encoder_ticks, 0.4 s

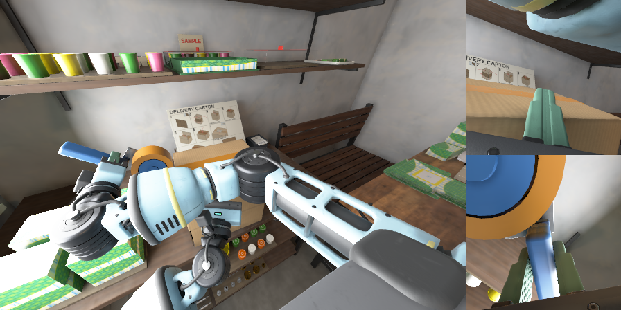R joints 106 -5 -94 87 -5 -94 -140, 600 112 362, 100 -2 1, 2 59 -81, 23. L joints 58 3 -74 103 -63 -50 83, 480 -155 294, 81 -47 34, -50 -86 0, 0. Torso joints 453. Base. Head -25 34. Camera 165 -37 607, 75 -35 -56, -42 -91 0
3256,1989,981,3037,1994,983,453,23,2711,2077,1211,3216,1334,1478,2993,0,453,0,0,2048,1764,2439

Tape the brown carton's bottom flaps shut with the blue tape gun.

3259,2069,1046,3134,1986,969,544,0,2709,2078,1211,3214,1337,1476,2993,0,453,0,0,2048,1765,2439
